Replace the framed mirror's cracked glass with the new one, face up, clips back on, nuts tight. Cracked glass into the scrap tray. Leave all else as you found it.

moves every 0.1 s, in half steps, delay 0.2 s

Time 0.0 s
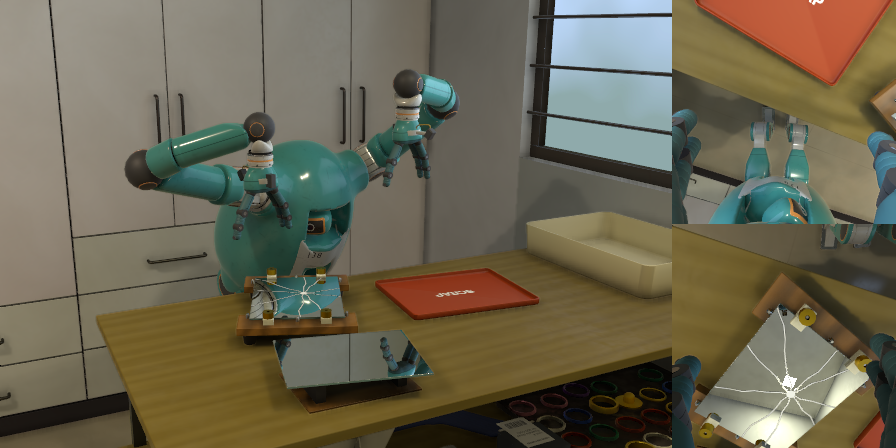C515 R456616673500600500570501571126t500425646i512574647m488574647e387584683 L545595717499600499430499429126t500575645i512426647m488426647e577555782

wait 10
B500499500
B500495498
B499490496
B498484494
B498479493
B497475492
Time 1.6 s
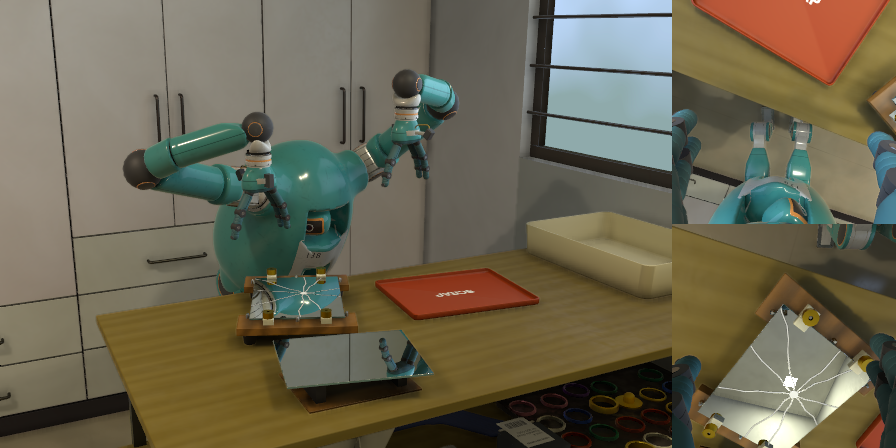C515 R454616672499600500571501571126t500425646i512574647m488574647e385584682 L543595715499600499429499429126t500575645i512426647m488426647e575555780

B497472491
B497469489
B497466488
B496464487
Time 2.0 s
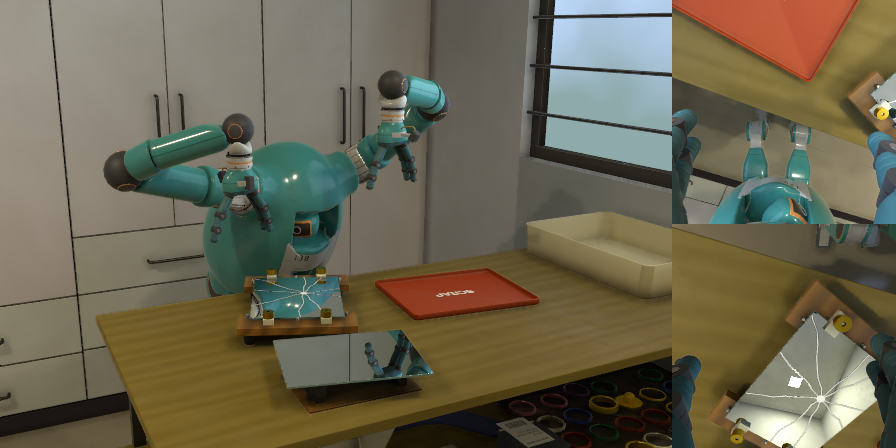C515 R443616666499600500572501569126t500425646i512574647m488574647e374584678 L533595707499600499428499431126t500575645i512426647m488426647e567555771

B496463487
B496463487
B496463488
B496464488
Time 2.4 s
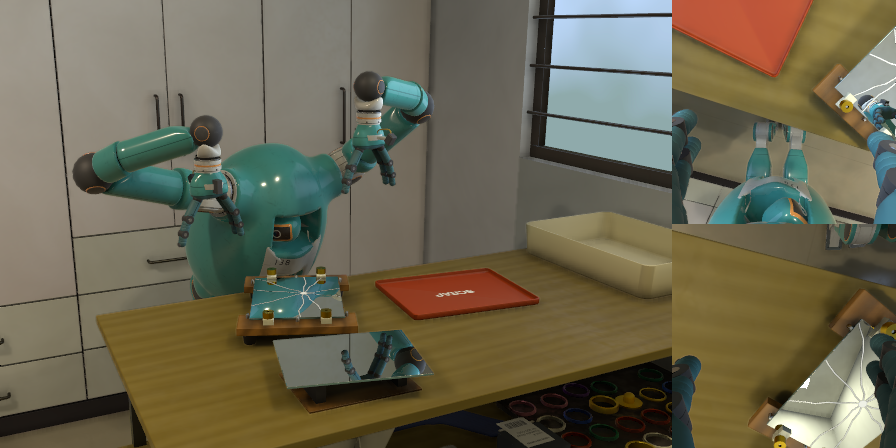C515 R426617657500600500575501566126t500425646i512574647m488574647e358584672 L518595695499600499425499434126t500575645i512426647m488426647e554555758

B496466488
B497469489
B497473490
B498476492
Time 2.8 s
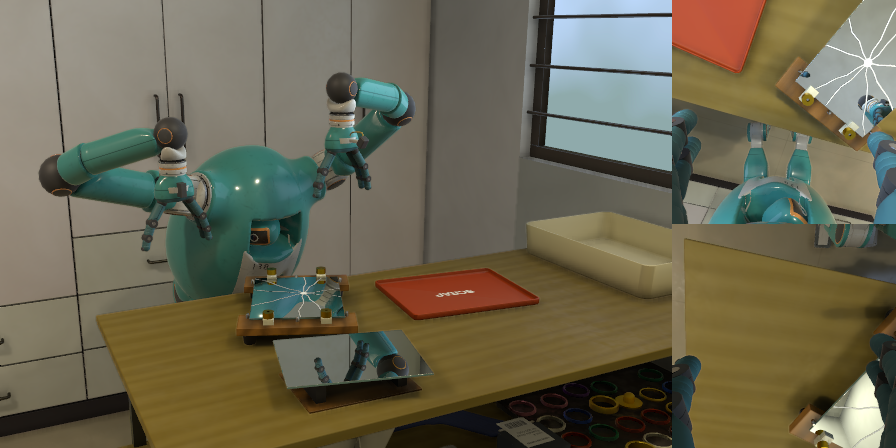C515 R409617649500600500577500563126t500425646i512574647m488574647e341584666 L501595683499600499423499436126t500575645i512426647m488426647e540555745

B498480493
B498485495
B499490497
hold
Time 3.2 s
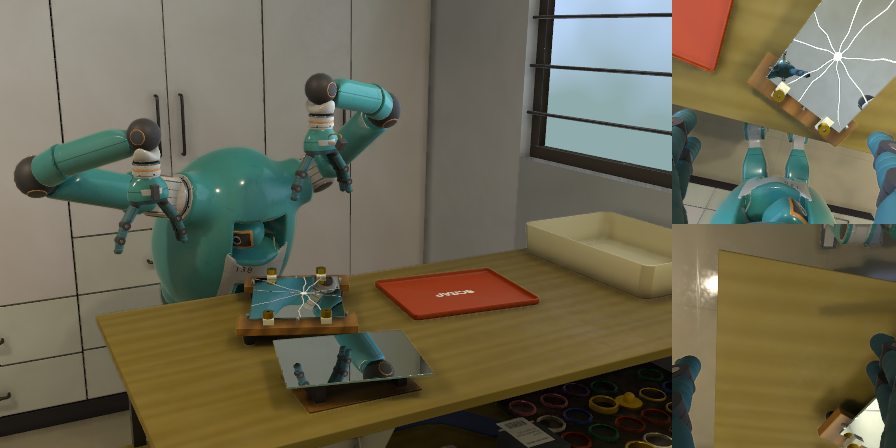C515 R397617644500600500579500561126t500425646i512574647m488574647e330584663 L490595676500600500421499438126t500575645i512426647m488426647e531555736

hold
hold
hold
hold
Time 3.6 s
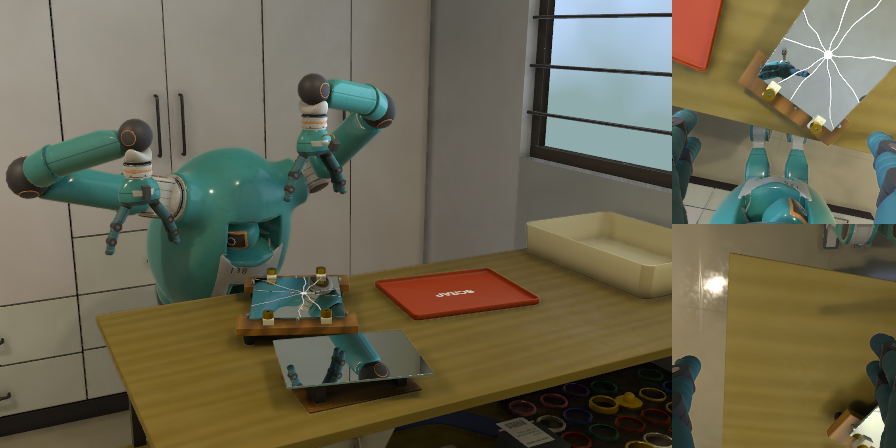C515 R394617643500600500579500561126t500425646i512574647m488574647e327584662 L488595674499600500421499439126t500575645i512426647m488426647e528555734

hold
hold
R500496500t500501500i500499500m500499500 L510504518
R500492500t500510500i500490500m500490500 L524510537
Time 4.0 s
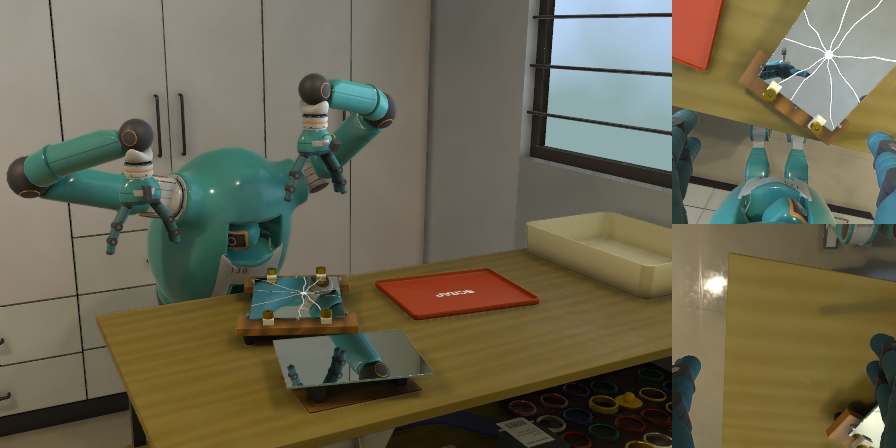C515 R394616643500600500579501561126t500425646i512574647m488574647e327584662 L488595674499600499421499439126t500575645i512426647m488426647e528555734

Rt500512500i500488500m500488500 L539514561
Rt500511499i500489499m500489499 L549518579
Rt500508499i500490499m500490499 L554520588
Rt500506500i500489500m500489500 L556520589e556516589
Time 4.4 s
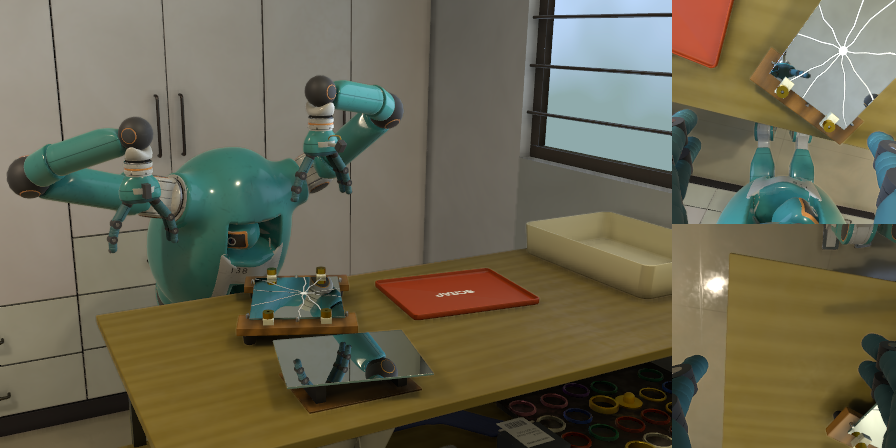C515 R394615643500600500579500561115t500433646i512565647m488565647e327584661 L493596682500600499421499439126t500575645i512426647m488426647e535556741

Rt500506500i500488500m500488500 L556522589e548518593
Rt500506500i500488499m500488499 L554520588e543522593
Rt500507500i500488495m500488495 L557520588e537528595
Rt500508500i500488490m500488490 L557520588e531534597
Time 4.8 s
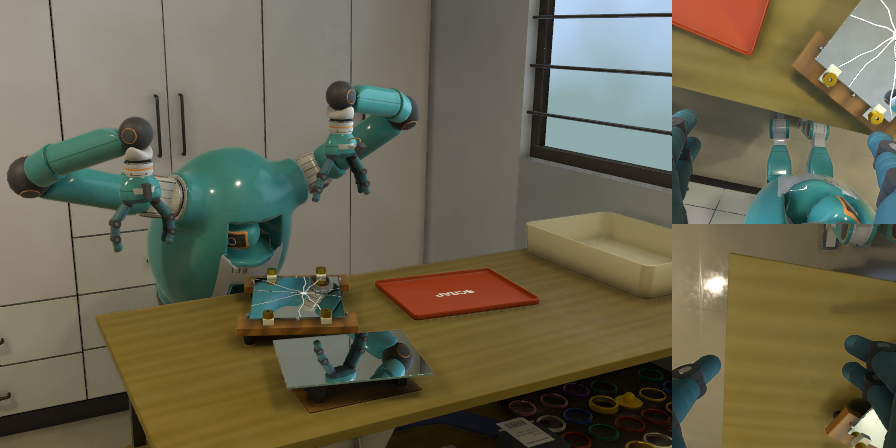C515 R394615643500600500579500561093t500442646i512552647m488552647e327584661 L504601701500600499421499439126t500575645i512426647m488426647e547560760

Rt500508500i500487486m500487486 L554522588e524538598
Rt500509497i500489489m500489489 L554520588e515538600
Rt500509492i500489493m500489493 L554520588e508542604
Rt500509490i500497498m500497498 L556520586503500500500e499544603
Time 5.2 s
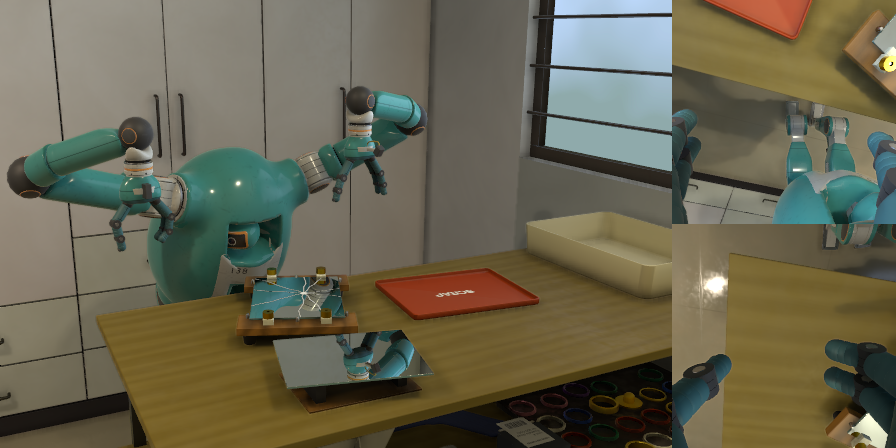C515 R394615643500600500579500561067t500451646i512536637m488536637e327584661 L517606720500600499421499439126t500575645i512426647m488426647e554567782

Rt500513487i500496499m500496499 L556520586
Rt500511491 L557522588
Rt500509494 L556522589
Rt500502501 L554520588
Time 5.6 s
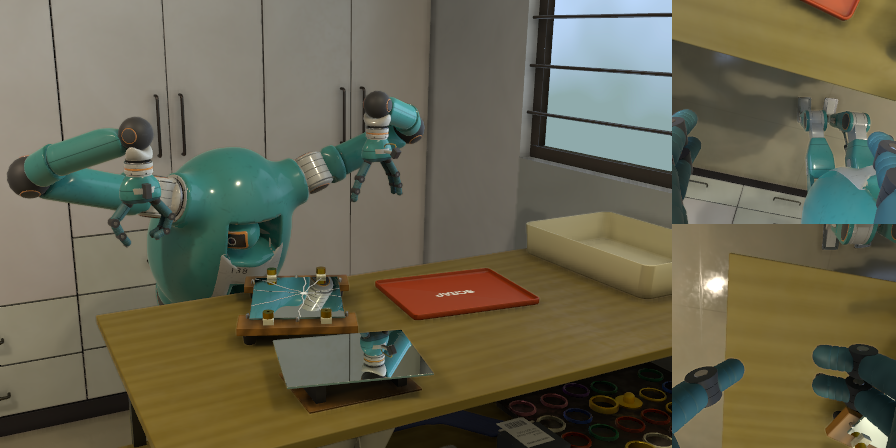C515 R394616643500600500579500561046t500464635i512527631m488527631e327584661 L529610739499600499421499439126t500575645i512426647m488426647e554577804

Rt500501502i500493498m500493498 L554520588
Rt500500499i500499500m500499500 L554522588e444534588
Rt500503498 L555522585e433518584
Ri500503501m500503501 L553520583e428504573
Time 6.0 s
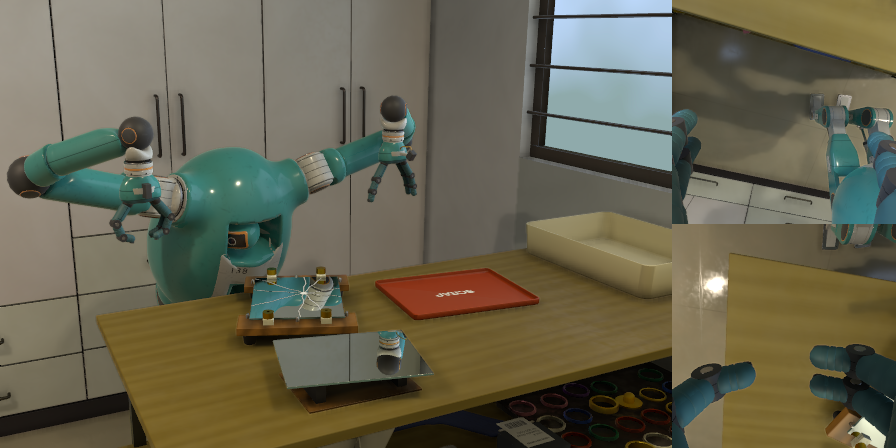C515 R394615643500600500579500561036t500471631i512524630m488524630e327584661 L541615758499600499421499439126t500575645i512426647m488426647e547588825

L541514563e441494551
L525510542e458490531
L514504519e479494515
hold
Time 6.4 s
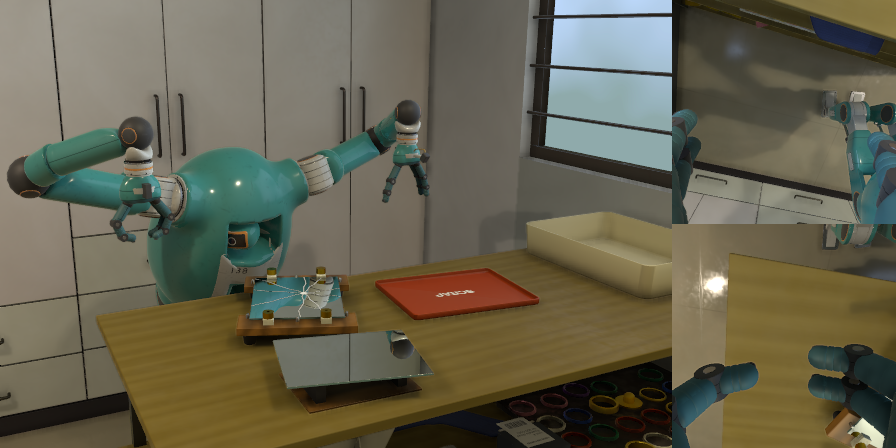C515 R394615643500600500579500561034t500474630i512525631m488525631e327584661 L551619775499600500421499439126t500575645i512426647m488426647e533590841

L500500500
hold
hold
R500500500502500499500
hold
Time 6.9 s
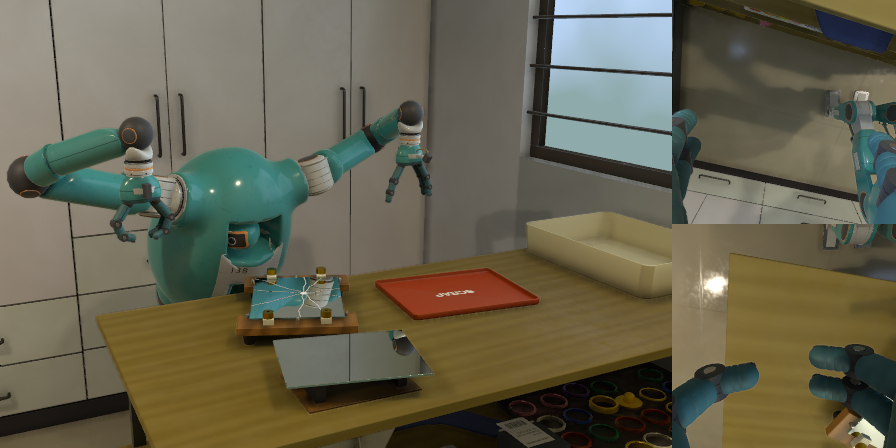C515 R394615643500600500579501561034t500474630i512525631m488525631e327584661 L553620777500600500421500439126t500575645i512426647m488426647e530589843

R499500498
R497502497500502497500e499510498
R496502495500504497500
R496502495500504497500
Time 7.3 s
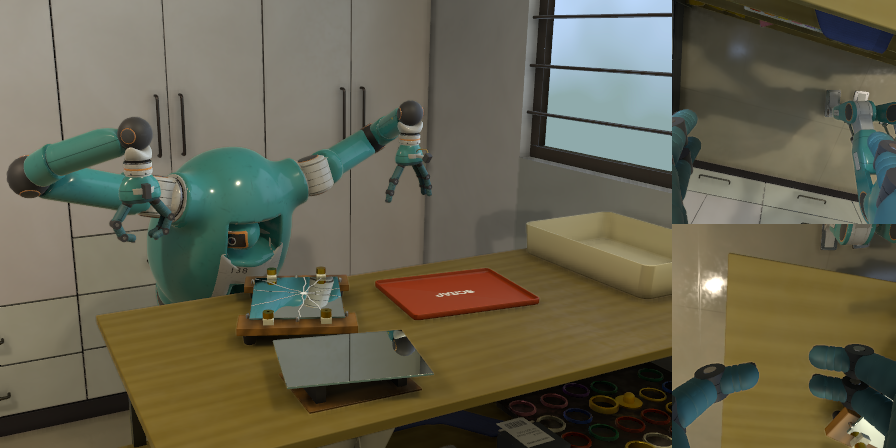C515 R394616643500600500579499561034t500474630i512525631m488525631e327584662 L553620777500600500421500439126t500575645i512426647m488426647e530589843

R498504494502504499500
R498504494502504496500e497510500
R496506493503506495500e496512501
R495506491503506495500e494512502
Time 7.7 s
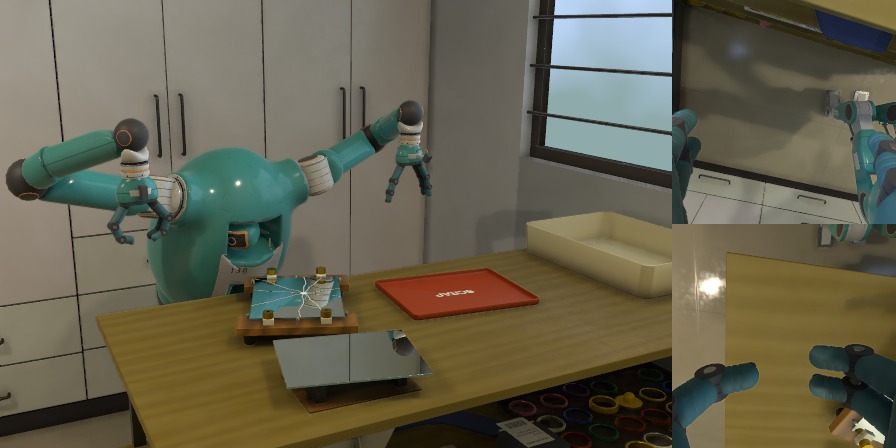C515 R394616642502600501581497558034t500474630i512525631m488525631e326586662 L553620777500600500421500439126t500575645i512426647m488426647e530589843

R495508491503506495500e494518500
R497508490503506495500e494518500
R498510489505506493500e494518500
R497512487505508493500e493520501
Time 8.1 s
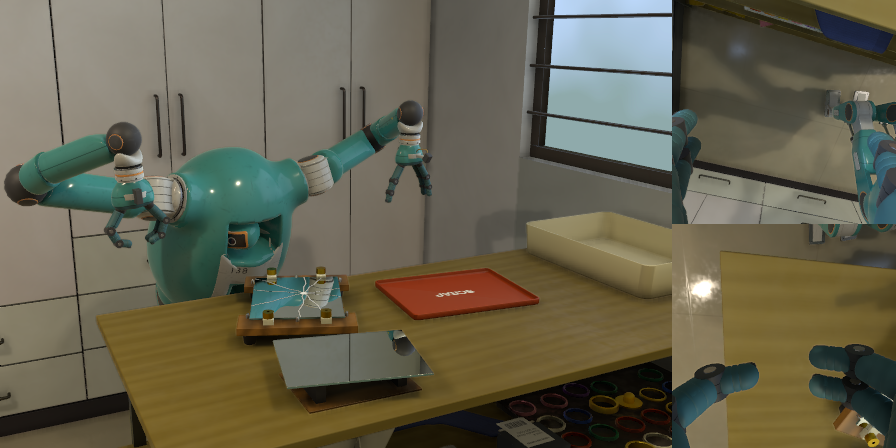C515 R393618640507600503583492555034t500474630i512525631m488525631e325589662 L553620777500600500421500439126t500575645i512426647m488426647e530589843

R498512489503508492500e493522501
R500514487505506490500e494522500
R501516486506506489500e496524498
R503518485508508491500e496530495
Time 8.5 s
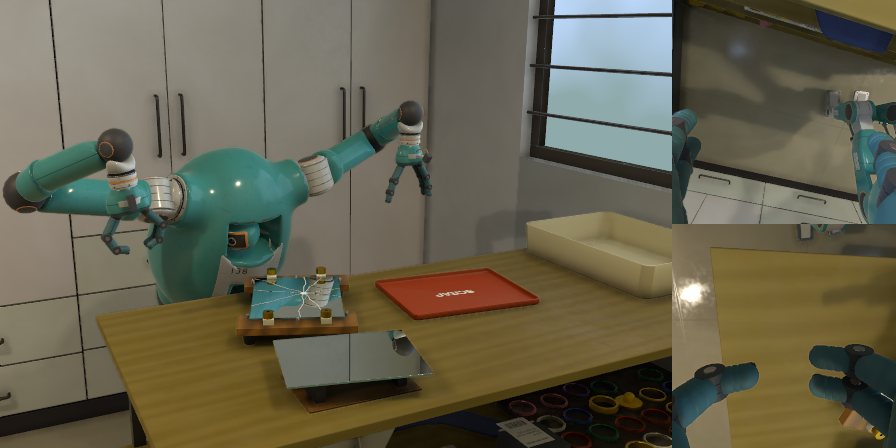C515 R393620637513599506586486550034t500474630i512525631m488525631e324593662 L553620777500600500421500439126t500575645i512426647m488426647e530589843

R505520485508506491500e499532493
R508522485506506489500e501534492
R511524485508506488500e502538490
R517524486511504488500e505536488
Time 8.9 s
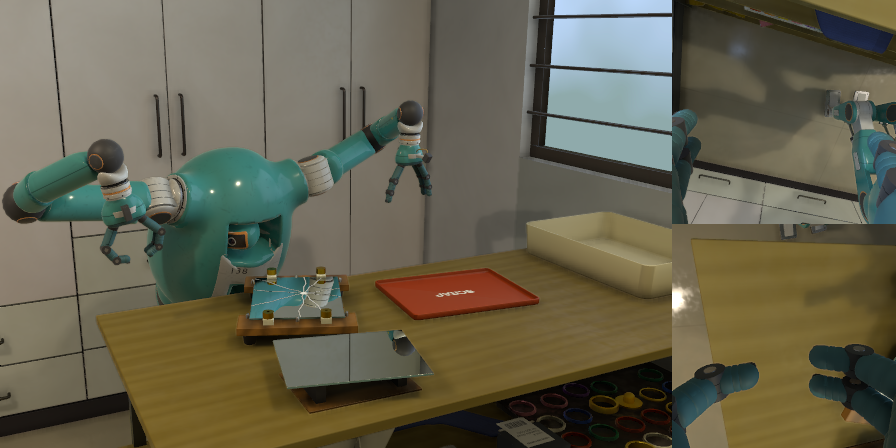C515 R394624634521597511586476545034t500474630i512525631m488525631e323599661 L553620777500600500421500439126t500575645i512426647m488426647e530589843

R519526486511502488500e510538484
R522524486509502489500e513538481
R528526486509502489500e514534480
R532528488512502490500e519536479 Le502504499
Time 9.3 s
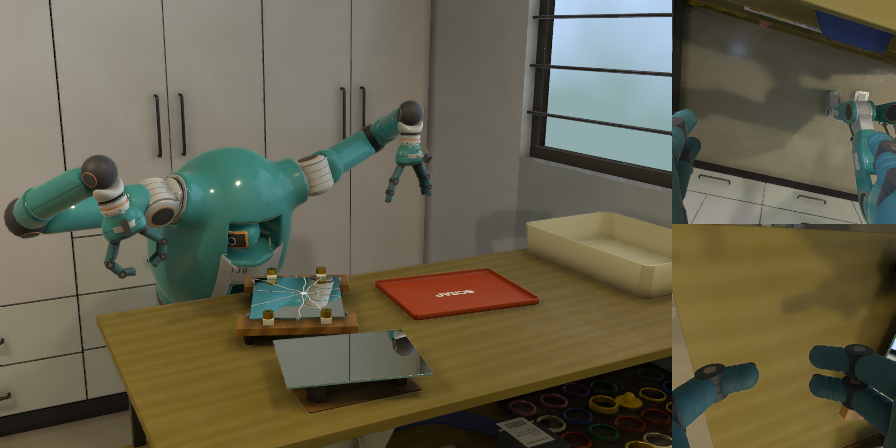C515 R398629631530594518585465540034t500474630i512525631m488525631e324607658 L553620777500600500421500439126t500575645i512426647m488426647e530589843

R538526489512500490500e526538475
R543524489511498491500e527534474 Le498496501
R547528491511496491500e533534471
R550526494511494491500e532530473
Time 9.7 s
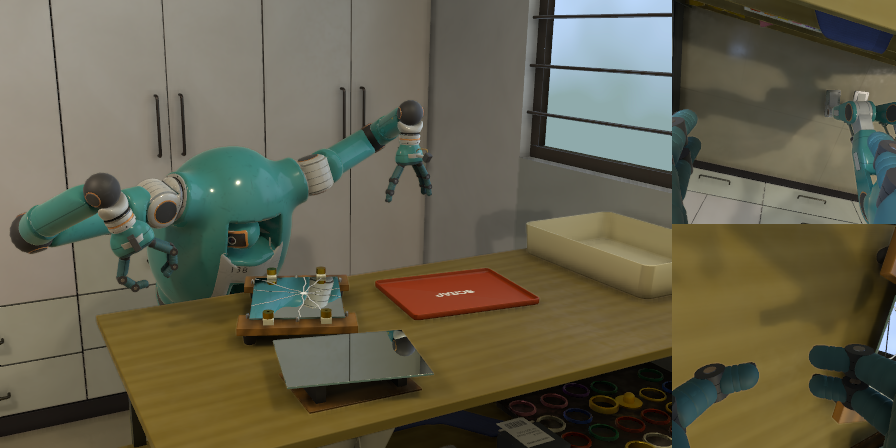C515 R405634629537589526582456536034t500474630i512525631m488525631e329615654 L553619777500600500421500439126t500575645i512426647m488426647e530589843

R557520496509494492500e538524470
R560520499509492495500e544524468
R562516499509492495500e546518468
R565516502507490496500e549514468
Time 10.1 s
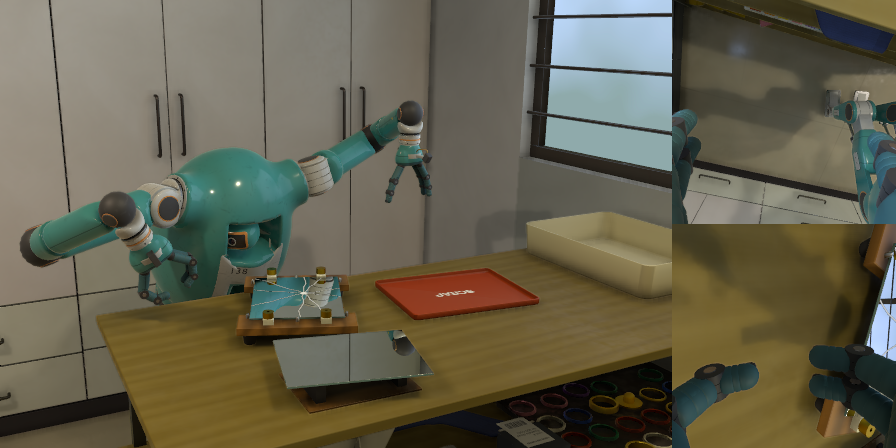C515 R417640628540585535578449536034t500474630i512525631m488525631e336621647 L553620777500600500421500439126t500575645i512426647m488426647e530589843

R568514505506490498500e552510468
R566510506504490499500e555504469
R566508509504490499500e552498471
R566506509501490502500e555492471
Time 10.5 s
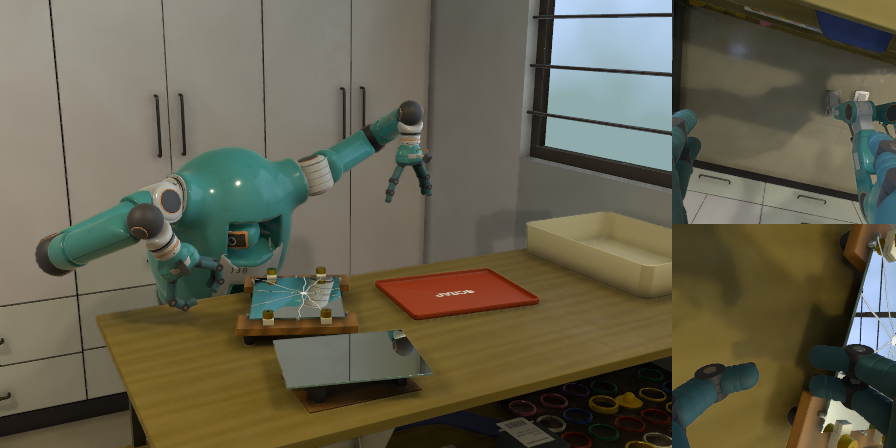C515 R431643629539582542574445539034t500474630i512525631m488525631e347623640 L553620777500600500421500439126t500575645i512426647m488426647e530589843

R564504510501492504500e556486473
R562500510501494507500e557480474
R558498509499498508500e557478477
R554498504496502511500e554470480
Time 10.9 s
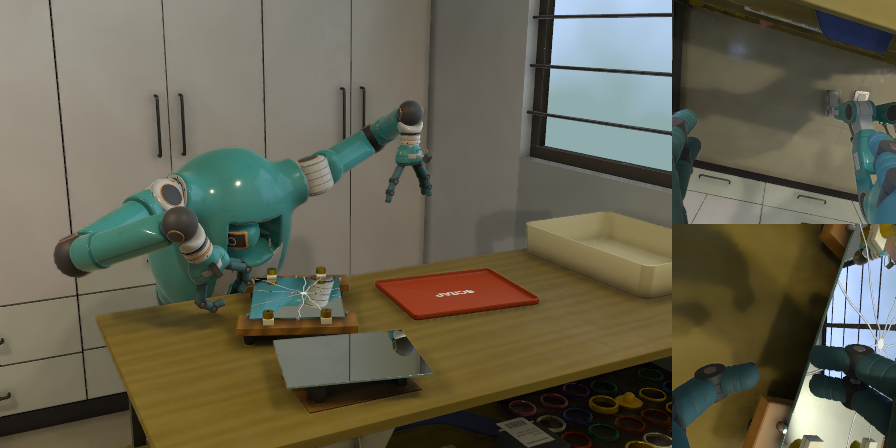C515 R445644631533582546572446543034t500474630i512525631m488525631e360622634 L553620777500600500421500439126t500575645i512426647m488426647e530589843

R551498501496504514500e549466484
R547496499496508514500e546462486
R541494496495510515500e548458488
R536494493493510517500e543458492
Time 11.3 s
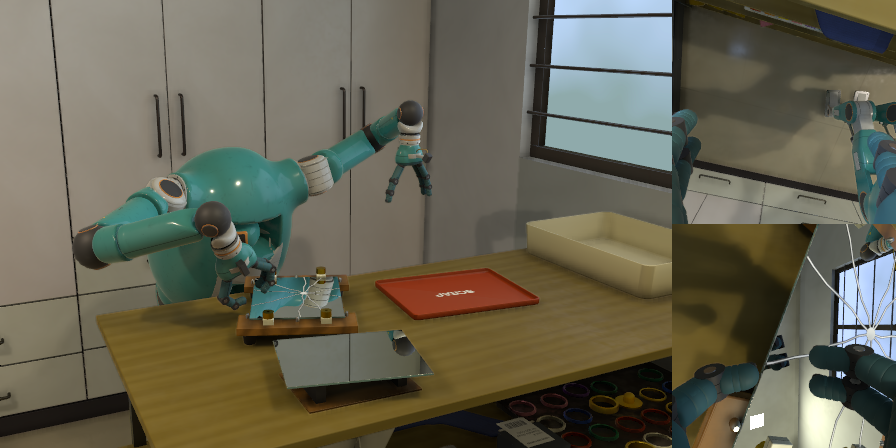C515 R456643632526586545578454543034t500474630i512525631m488525631e372616629 L553620777500600500421500439126t500575645i512426647m488426647e530589843

R532492491490512516500e540456494
R528492486489512515500e537454497
R521492482486512515500e531454499
R517488480485510513500e525454502
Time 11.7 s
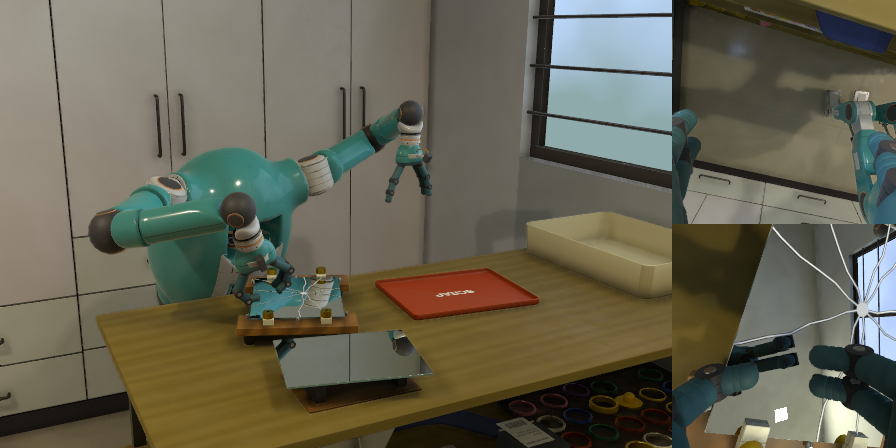C515 R464642630518591538586467539034t500474630i512525631m488525631e382607627 L553620777500600500421500439126t500575645i512426647m488426647e530589843

R512488477484510512500e523456502
R508488475485510510500e519456507
R503486473485508510500e517458507
R501486473485508510500e517462507
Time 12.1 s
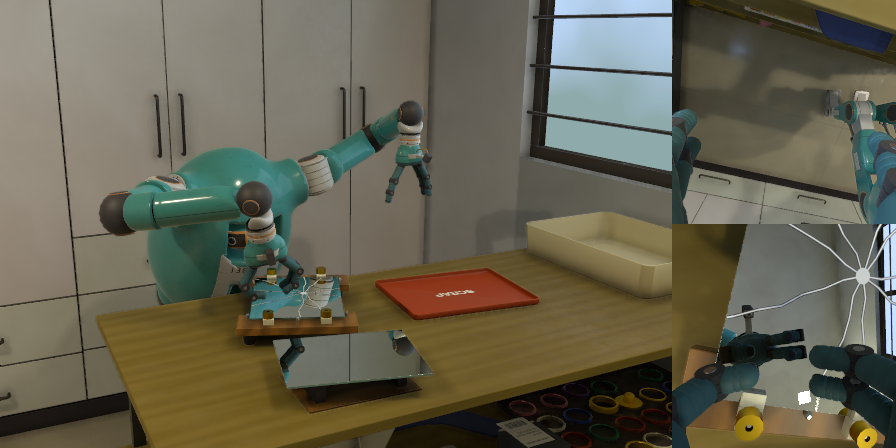C515 R467640625512596526591479535034t500474630i512525631m488525631e388597627 L553620777500600500421500439126t500575645i512426647m488426647e530589843

R498484473485508507500e511466506
R496484474485508507500e508462509
R495486475487508506500e509466508
R496484477488506505500e507472508
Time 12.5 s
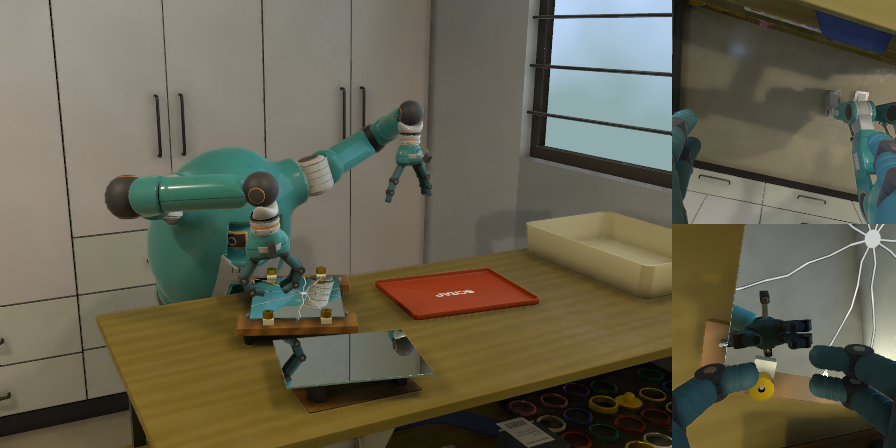C515 R467637619507599515595489531034t500474630i512525631m488525631e391589629 L553620777500600500421500439126t500575645i512426647m488426647e530589843

R493484477490506506500e507476508
R493486480490504506500e504480507
R493488482491504505500e504478507
R494488484493504504500
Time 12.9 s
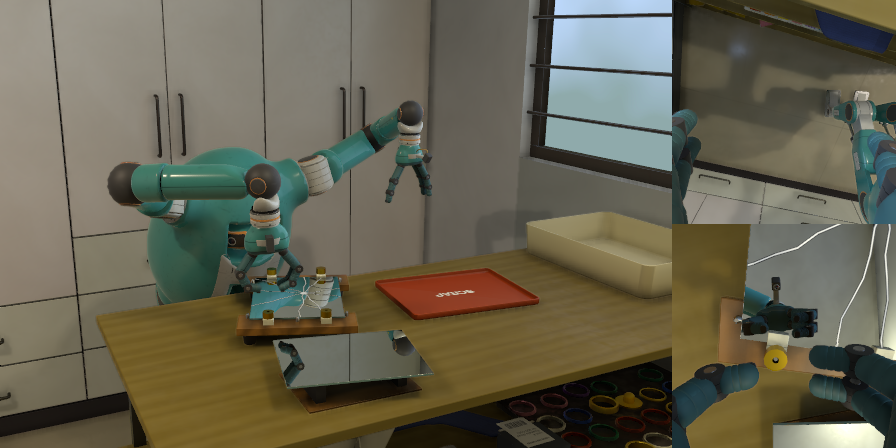C515 R466634614502600507596496527034t500474630i512525631m488525631e392582631 L553620777500600500421500439126t500575645i512426647m488426647e530589843

R495490488494504502500
R497494490496504501500
R496494493496502501500e498490504
Re498490504
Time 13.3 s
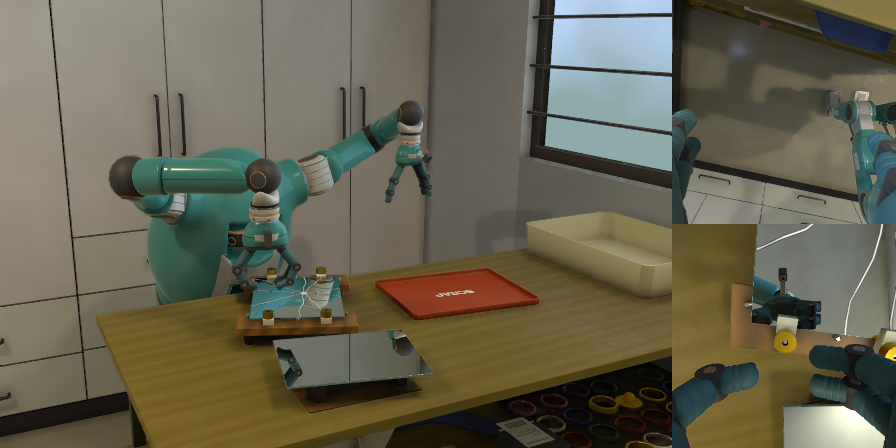C515 R465632611500600501597499524034t500474630i512525631m488525631e393579632 L553620777500600500421500439126t500575645i512426647m488426647e530589843

hold
hold
hold
R500520500500498500500
R500540500
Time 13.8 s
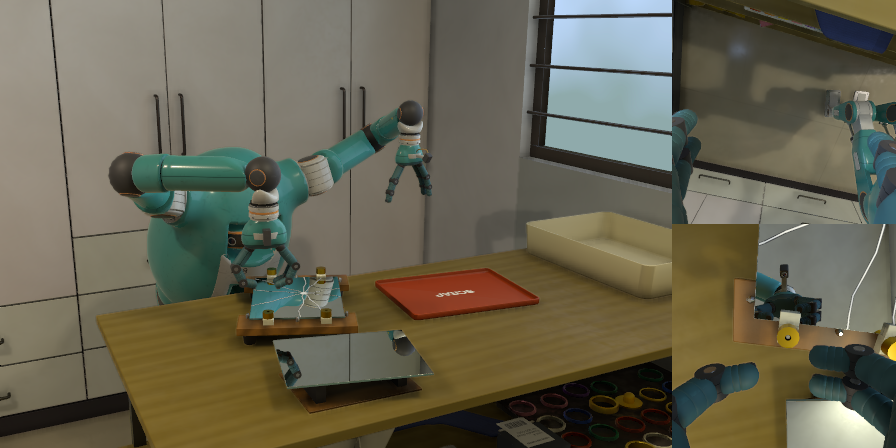C515 R464631610500600500597500523034t500474630i512525631m488525631e393577632 L553620777500600500421500439126t500575645i512426647m488426647e530589843

R502548499500496500500
R502542499
R500526500
hold
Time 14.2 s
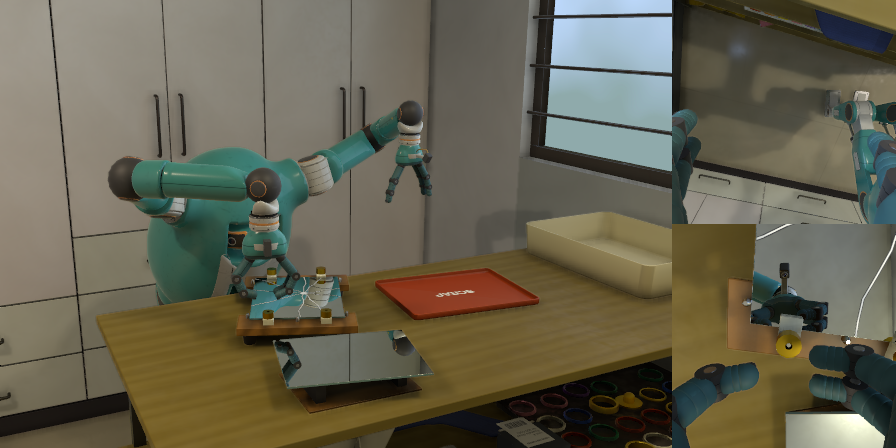C515 R464638610500600500597500525034t500474630i512525631m488525631e393580631 L553620777500600500421500439126t500575645i512426647m488426647e530589843

hold
hold
R504510502t500502500i500499500m500499500
R507520505t500505498i500497499m500497499
R507526505500498500500t500502500i500499500m500499500
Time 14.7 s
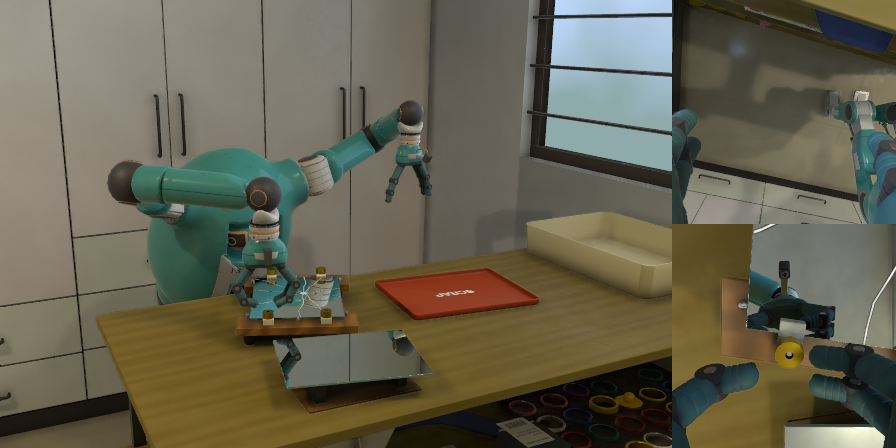C515 R464641610500600500597500526034t500474629i512525631m488525631e392581631 L553620777500600500421500439126t500575645i512426647m488426647e530589843

R503524503t500504499i500496499m500496499
R500514500t500498501i500500501m500500501
R499504498t500501499i500498499m500498499
Rt500498501i500500501m500500501
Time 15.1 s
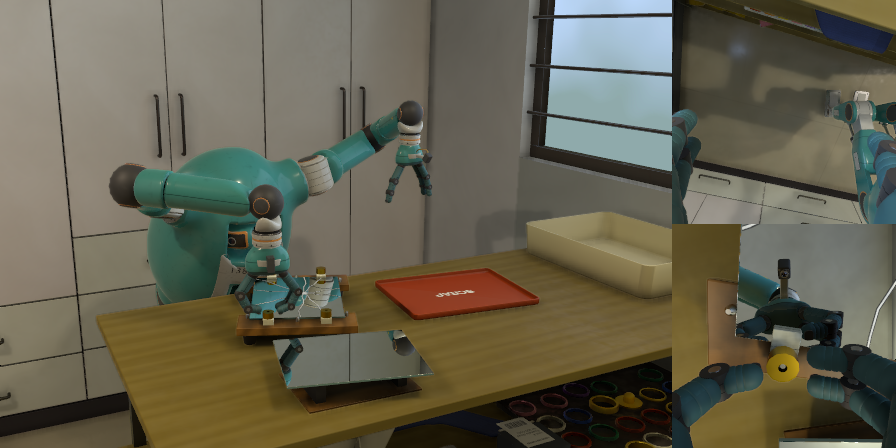C515 R466646611500600500596500526029t500477629i512523630m488523630e393583630 L553620777500600500421500439126t500575645i512426647m488426647e530589843

hold
Rt500499501
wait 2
R500502500
R500504500t500505500i500495500m500495500
hold
